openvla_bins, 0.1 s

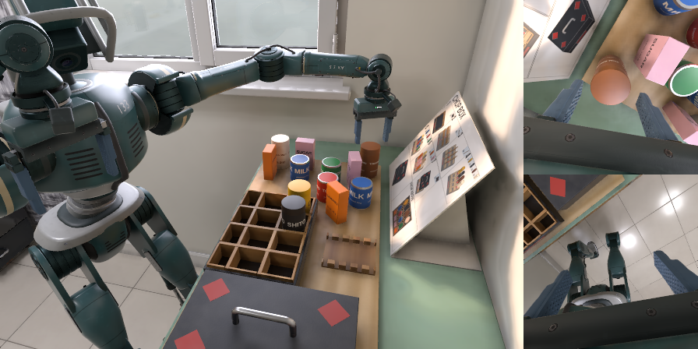R -283 16 559, 5 85 53, -60 45 -66, 110. L 325 -107 1079, 6 85 53, -100 9 -3, 73. Base. Camera 638, -5 -85 -53

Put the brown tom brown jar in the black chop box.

128 128 128 128 128 128 255 128 135 133 128 128 128 168 128 128 128
